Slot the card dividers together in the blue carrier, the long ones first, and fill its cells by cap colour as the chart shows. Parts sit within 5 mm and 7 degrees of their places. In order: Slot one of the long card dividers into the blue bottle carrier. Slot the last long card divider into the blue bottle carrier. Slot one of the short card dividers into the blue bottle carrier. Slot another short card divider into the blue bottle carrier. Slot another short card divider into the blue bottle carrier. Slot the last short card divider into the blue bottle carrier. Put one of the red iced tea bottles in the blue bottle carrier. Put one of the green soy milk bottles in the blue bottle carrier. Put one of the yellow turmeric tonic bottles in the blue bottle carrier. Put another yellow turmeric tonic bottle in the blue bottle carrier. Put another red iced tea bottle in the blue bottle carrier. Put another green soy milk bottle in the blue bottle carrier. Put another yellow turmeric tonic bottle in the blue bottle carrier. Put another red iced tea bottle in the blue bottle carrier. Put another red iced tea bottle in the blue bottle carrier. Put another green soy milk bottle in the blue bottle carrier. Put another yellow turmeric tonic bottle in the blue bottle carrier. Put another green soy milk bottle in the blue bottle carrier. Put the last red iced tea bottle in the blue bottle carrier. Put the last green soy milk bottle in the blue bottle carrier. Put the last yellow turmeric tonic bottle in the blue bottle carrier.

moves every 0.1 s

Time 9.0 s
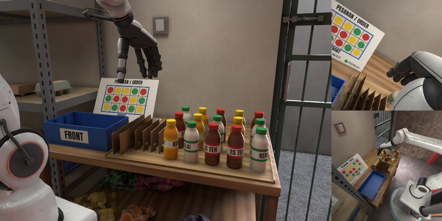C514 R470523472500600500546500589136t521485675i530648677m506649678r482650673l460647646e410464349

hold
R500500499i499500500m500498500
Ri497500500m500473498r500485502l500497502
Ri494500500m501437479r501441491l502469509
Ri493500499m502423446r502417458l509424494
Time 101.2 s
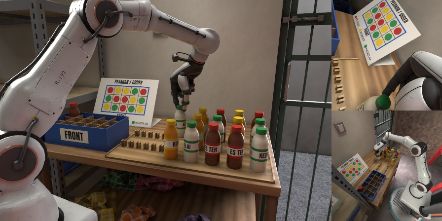C514 R514558497500600500456500590014t521540677i522591679m509561605r486557593l470555585e457481401

Rt501504499i501494498
Rt501513496i502486495m500500496r500501497l501501497
Rt502521494i503479493r500500496l501501496
R498492499t502523493i503479493m500500495r500500496
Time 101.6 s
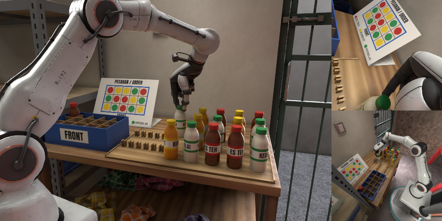C514 R514558497500600500456500590012t521541676i522588678m509562602r486558591l470556582e457481401

R495482499m500500495r500500496l501501496
R486469500t503523493r500500496
R474461500m500500496r500501496l501501497
R462463501m500500496r500501496l500501497
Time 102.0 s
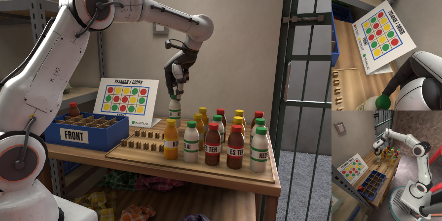C514 R506545498501600500456500590012t521542676i522588678m509562596r486558586l470557577e453477398

R454472501
R450480501m500500496r499501496l500501497
R448484501m500500496r499501496l500501497
R447486501
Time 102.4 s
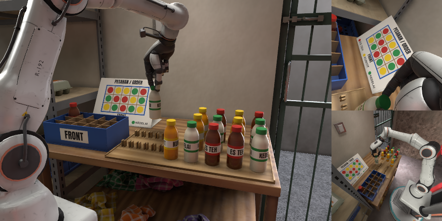C514 R484537499501600500456501590012t521542676i522588678m509562591r486559581l469559573e440470391

R447486501m500501497r500502498l500501498
R448486501
R448486501
R448486501
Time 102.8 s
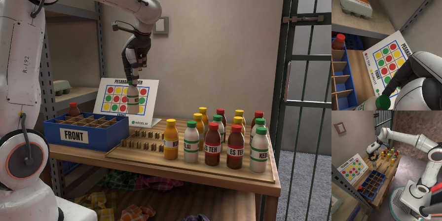C514 R464532500501600500456501590013t521542676i522588678m509563589r486560580l469560572e429465384

R447485501
R447485501
R448486500
R448488500
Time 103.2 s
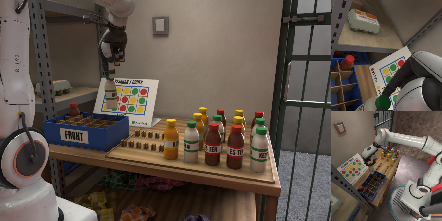C514 R438526501501600500456501590013t521542676i522588678m509563589r486560580l469560572e423463377

R448489501
R447493501
R447497501
R447501501
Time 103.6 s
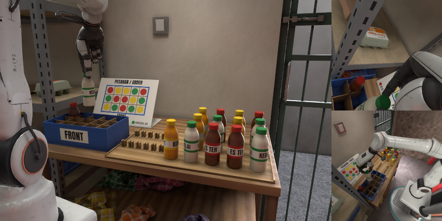C514 R414524502501600499456501590013t521542676i522588678m509563589r486560580l469560572e419463373

R448503501
R448505500
R452504500
R464504500
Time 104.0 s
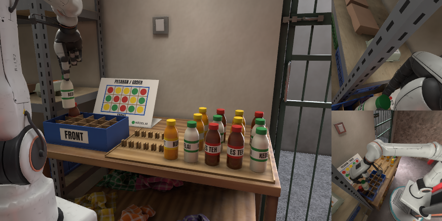C514 R394526503501600499456501590013t521542676i522588678m509563589r486560580l469560572e417463372

R478503500
R491501500
R498499499
R501499499
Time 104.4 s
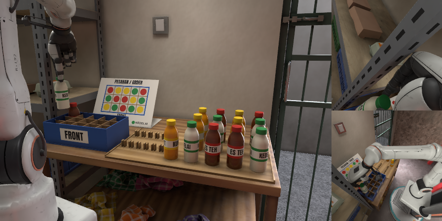C514 R388527503501600500456501590013t521542676i522588678m509563589r486560580l469560572e417463373

hold
hold
hold
R502498499
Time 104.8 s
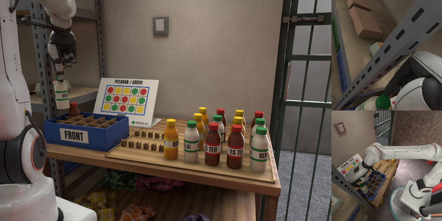C514 R388528504501600500456500590013t521542676i522588678m509563589r486560580l469560572e417463373

R503498498
hold
hold
hold
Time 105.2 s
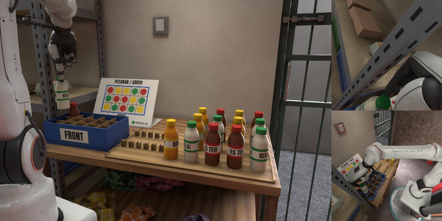C514 R389527503501600500456500590013t521542676i522588678m509563589r486560580l469560572e417463372

R500506500
R500513500
R500520500
R501524499
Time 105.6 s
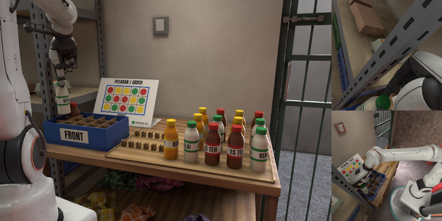C514 R388534504501600500456501590013t521542676i522588678m509563589r486560580l469560572e417463373

R501527499500500501500
R501528499
R501530499
R501531498
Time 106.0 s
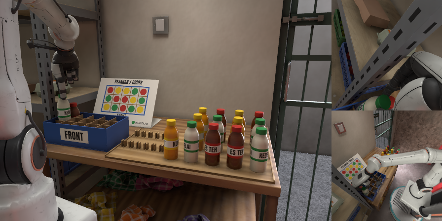C514 R388548504500600499455501589013t521542676i522588678m509563589r486560580l469560572e417463375

R501530498
R500525499
R500517499
R501510499
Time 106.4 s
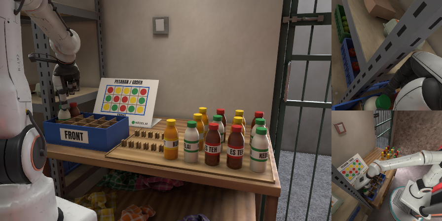C514 R388558504500600499455500589013t521542676i522588678m509563589r486560580l469560572e416463378

hold
R501500499
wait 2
Rt502511497i502489497
Rt500501500i500499500
R501499499t500499500i500501500
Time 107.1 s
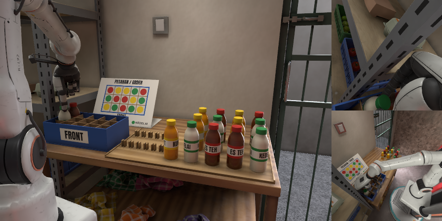C514 R388559504500600500455500590015t521540676i522589678m509563589r486560580l469560572e416463378

R501497499t500499500i500502500
R501491499t500499500i500502500
R504484497t500498500i500502500
R518482490t500491500i499509500m500499506r500500504l501498504
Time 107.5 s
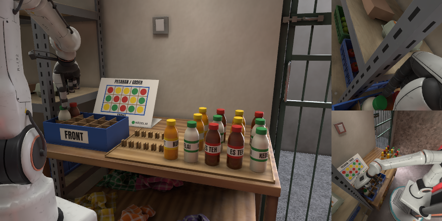C514 R390555503500600500455500590018t521538676i522592678m509563589r486560580l469560572e417463376

R534486482i499510500r500498505l500498504
R544492477t500494500m500497507r500496506l501497508
R546497476i500504500m500499508r500498507l500499505
R548499475m500500507r500499506l500500505
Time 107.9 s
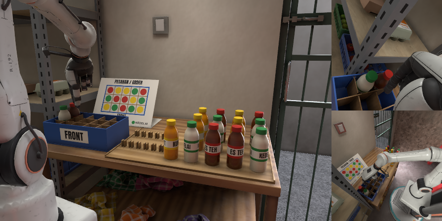C514 R408552493499600501456499590029t521530676i521602678m509561600r486557588l469557580e418462367

R549499475m500501506r500500506l500500502
R547499475r500500503l500500502
R548499475m500501503r500500503l501500502
R548499475l501500502
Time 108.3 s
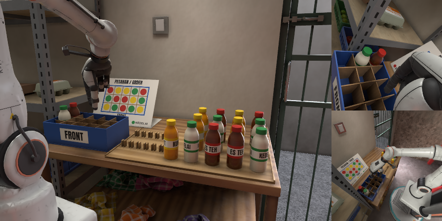C514 R429551483499600501456499590030t521530676i521603678m509562604r486557593l469557583e417462360

R549500476l501499501
R548500476l500499501
R548500475l500499501
R548500475
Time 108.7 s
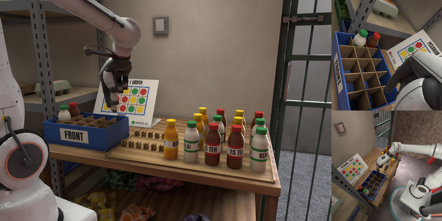C514 R450551472499600501456499590031t521530676i521603678m509562605r486557594l470556584e415462359

R548500475
R548500476
R549499476
R548499476
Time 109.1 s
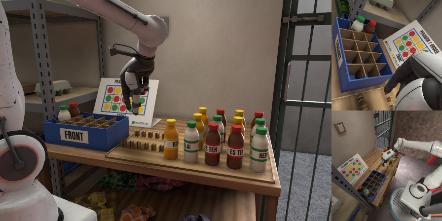C514 R468551462499600501456499590031t521530676i521603678m509562605r486557594l470555585e417462363

R547499476
R548500475
R548500476499500499500
R547500476
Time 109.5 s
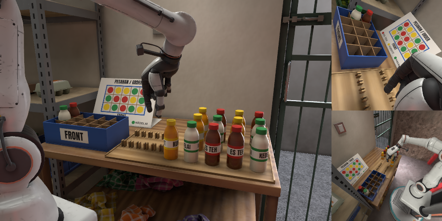C514 R488550452499600501456499590031t521530676i521603678m509562605r486557594l470555585e424463368

R544500478
R534500483
R521500489
R510500495
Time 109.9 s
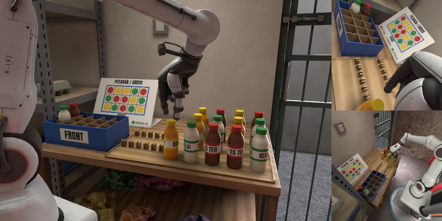C514 R503551444499600500456499590031t521530676i521603678m509562605r486557594l470555585e432464371

hold
hold
hold
hold
hold
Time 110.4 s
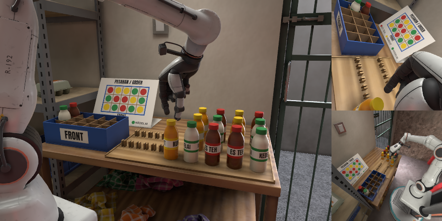C514 R504551444500600500455500590031t521530676i521603678m509562605r486557594l470555585e433464371

R499500499
R498500499
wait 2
R500499500
hold
R499503500t500505500i500494500
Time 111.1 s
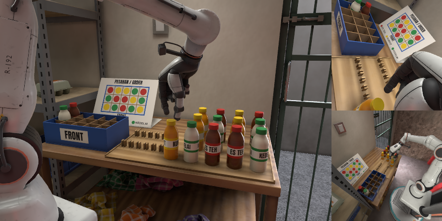C514 R503551444500600500455500590031t521530676i521603678m509562605r486557594l470555585e432464371

R499510499
R499515499i500494500
R500516499t500504500i500494499
R499512500i500494499
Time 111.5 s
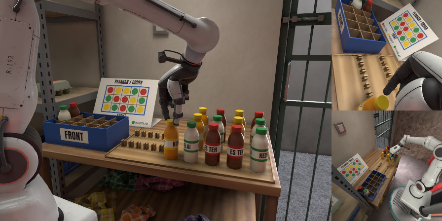C514 R503556444500600500455500589022t521536676i522596678m509562605r486557594l470555585e434464372

Rt500504500i500495500
R499500499t500504500i500497500
Rt500504500i500496500
Rt500504500i500495500
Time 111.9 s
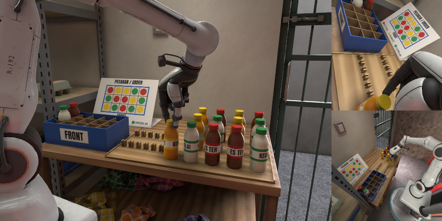C514 R503558444500600500455500590016t521540676i522591678m509562605r486557594l470555585e434464372

Rt500501500i499500500
R500500500t501508498i501493498m500500499r500500498l501500499
Rt501516496i502484495m500499495r500500496l501501496
R499496500t502522494i504478493r500500496
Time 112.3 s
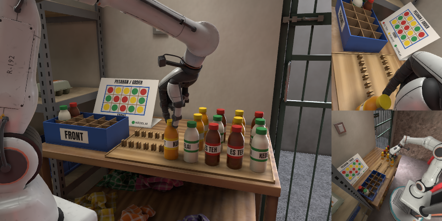C514 R503558444500600500455500590013t522542676i522590678m509562605r486557593l470555584e434464372

R498488500m500500495r500500496l501501496
R491477502t502522494i504478493m500500495r500500496l501501497
R480468507r500500496l501501497
R467466512m500500496r499501496l500501497
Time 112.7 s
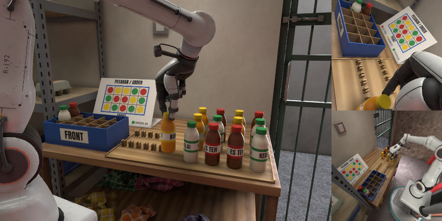C514 R499550446500600500456500590011t522543676i523589678m509562597r486557587l470557578e429463370

R457473515m500500496r499501496l500500497
R452481516m500500496r500501496l500500497
R450485518m500500496r500501496l500501497
R450485518
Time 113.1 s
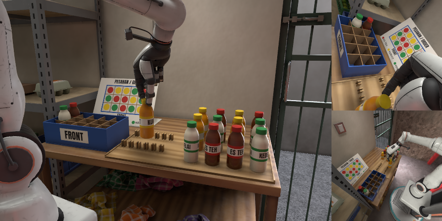C514 R479540453501600499456501590011t522543677i523589678m510562592r486558582l470558574e417462363

R451485517m500501497r499502498l500501498
R451485517
R450485518
R451485518t502522493m500501499r500502499
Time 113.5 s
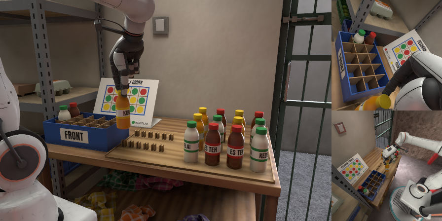C514 R460535460501600499456501590012t522543677i523589678m510563589r486559580l469559573e410463355

R452484518
R451484518
R451485518
R450485518
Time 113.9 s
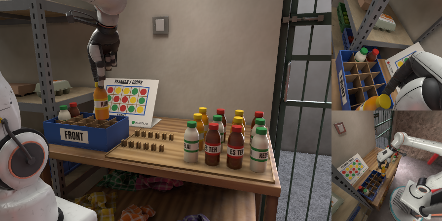C514 R439529468501600499456502590012t522543676i523589678m510564589r486561580l469559572e411464349

R451487518
R450490519
R450494519
R450499518
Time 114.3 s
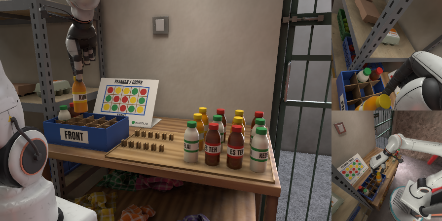C514 R414524478501600499456502590012t522543676i523589678m510564589r486561580l469559572e415464349

R449503519
R451505519
R452505518
R459504515
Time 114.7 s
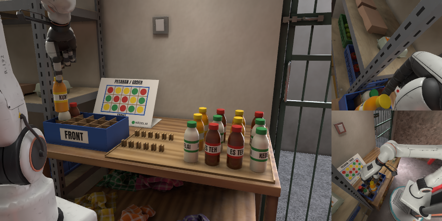C514 R392526486501600499456502590012t522543676i523589678m510564589r486561580l469559572e418463356

R472504511
R485502507
R495501502
hold
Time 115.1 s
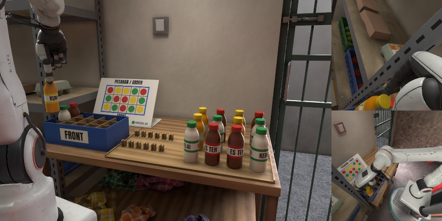C514 R383527489501600500456501590012t522543676i523589678m510564589r486561580l469559572e418462360

hold
hold
hold
hold
R502498499
